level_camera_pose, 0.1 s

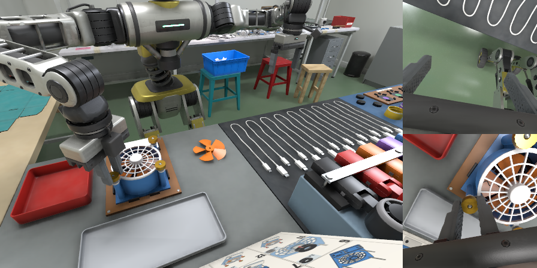R -193 328 287, -1 100 0, 36 0 93, 22. L 319 251 763, 0 100 0, -88 0 -47, 110. Base. Camera 1223, 0 60 80, 100 0 0
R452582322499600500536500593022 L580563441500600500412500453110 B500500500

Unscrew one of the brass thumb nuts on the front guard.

R452582322500600500486500599000
